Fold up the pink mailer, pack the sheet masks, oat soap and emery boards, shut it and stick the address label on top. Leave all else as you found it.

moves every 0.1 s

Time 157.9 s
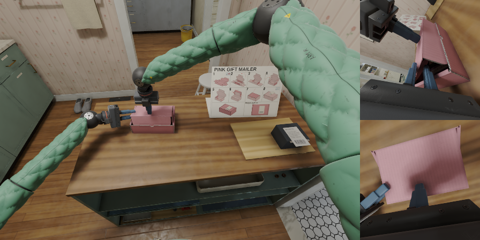C548 R462652400501600500600499500000e566532366 L439656402587523543493593463018e349644261 E500547

L465487482e485490483
L467486482e486489483
R501500499 L469485484e487489485
R501506497 L477487487e491492490
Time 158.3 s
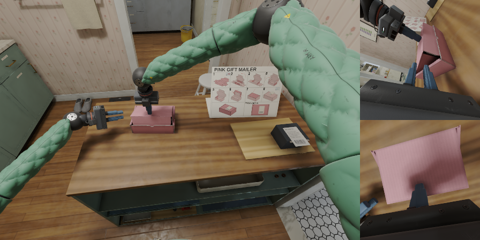C548 R462652400501600500600499500000e567532367 L426651396587523543493593463018e342638252 E500547

R501513495 L484490491e495495495
R501519494 L493494495
R501521495
R501519496
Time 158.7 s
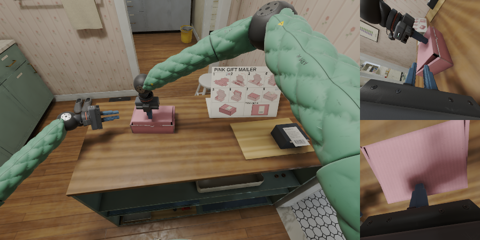C548 R462660398501600500600499500000e565537367 L423650395587523543493593463018e339636249 E500547

R502516497
R502512498
R501509498
hold
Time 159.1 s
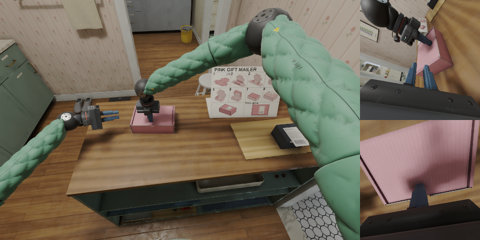C548 R462665398501600500600499500000e565541368 L423650394587523543493593463018e339636249 E500547

hold
hold
hold
R519488498506508507524 L497496500492489500482
R537477496512516514500 L493494501483479499500
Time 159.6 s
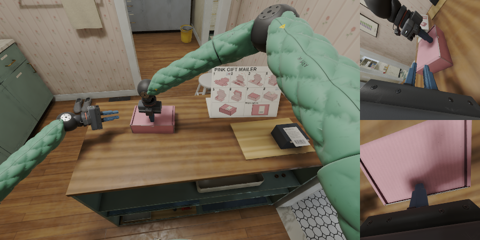C548 R467663397495600506600505493000e569538367 L422650395583526549498590456014e338634248 E500547

R546476492512516514500e554470492 L494491499481477499500e467453502
R543485488508512510500e542482492 L496492498484481499500e470451509
R539494489506509508500e537493493 L494495499485483499500e476454513
R536497491505508507500 L494497501486484499500e483462514
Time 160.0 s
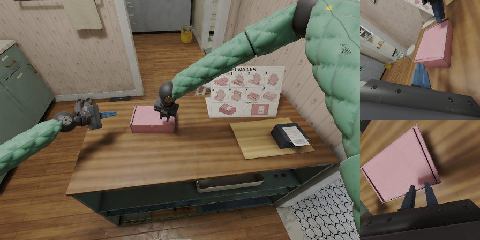C548 R483658394482596520595522478024e589527364 L419647395568538562514577438000e323612250 E500547

R534499490505507505500 L496497500487485499500e493481510
R534499489505506504500 L498497499487485499500e503506502
R536499487505506505500 L500497497487484499500e513528497
R546499484505508506500 L500497497483480499500e520541498
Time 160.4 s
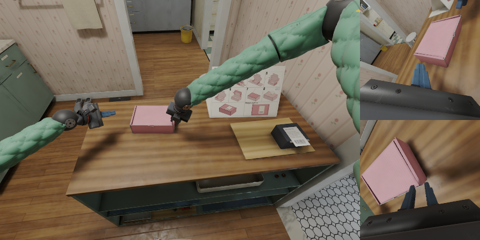C548 R495658390479594527592529472024e606527359 L418647395557548567527566430000e322609249 E500547

R556499482506509508500 L500497498480476499500
R560500481507510508500 L503498500478474499500
R562501481508510509500 L508501500477472499500
R560500482508510509500e573534455 L514504501477473499500
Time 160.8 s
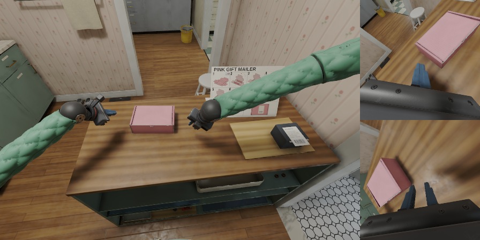C548 R518658384473588539583542464024e636538347 L418647395534567566554544428000e331624254 E500547

R562500481508511509500e572532448 L520506500477473499500e542541544
R561500480508511508500e567531442 L524507500477473499500
R558500481507510508500e560528440 L525508498478474499500
R543499486506507506500 L519504499483481500500
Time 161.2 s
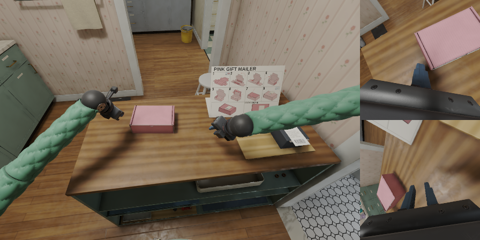C548 R542658376469579553571556457024e665550322 L426650395513585551580521444000e346639270 E500547

R528498491504505504500 L513502499489488500500e522507529
R520500493503504503500 L509502499491491499500e513501524
R519499494503503502500 L507502498492491499500e512501522
R519499493502503502500e518514473 L508501499492491500500
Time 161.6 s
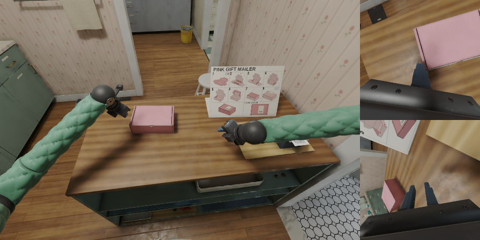C548 R553658374469575558565562456024e675555309 L430651395507591540588513455000e352640279 E500547

R518499493502503503500e521526465 L509502498493492500500
R516499494502503503500e518529466 L507500499494494500500
R513499494502502502500e511526473 L506500498495495500500
R510498495502502502500e508522477 L504500499496495500500
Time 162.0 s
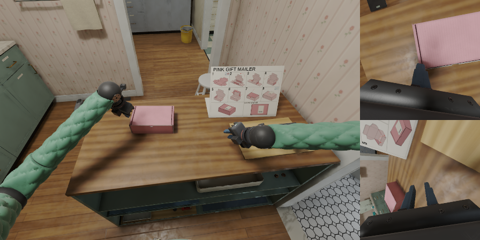C548 R560658371468572562561565455024e682565295 L434652395503595531593509463000e357642285 E500547

R509499496502502501500e508521478 L503501499496495499500
R509499496502502501500e507521478 L503501499496495499500
R510499496502502502500e507519477 L504500499496496500500
R511498496e507519475 L504500499496496500500
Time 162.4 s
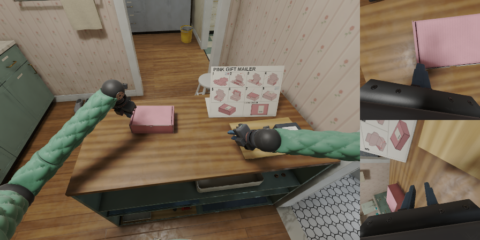C548 R564658370469570564558567454024e687573284 L436653395502597526595507469000e361644288 E500547

R510498496502501502500e505520476 L505499499496495500500
R510499495502502501500e504519478 L504500498496495499500
R510499496502502501500e503518478 L504500499496495499500e507499511
R510498496502502502500e503517478 L503501499496495500500e504495511
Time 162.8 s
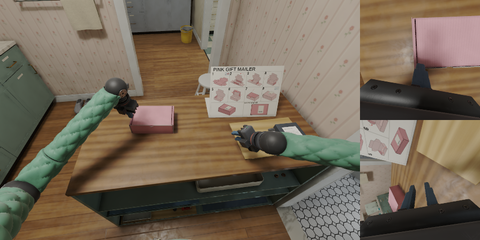C548 R568658369469569566556569455024e689580273 L437653395501598521597504475000e363645291 E500547

R510499496501502502500e502517478 L503500499497496500500
R510498496501502501500e502516479 L503500498497496500500e504497510
R509498496502502501500e501517480 L503499499497496500500
R509499495502502502500e501515480 L503500499497496500500e504496510
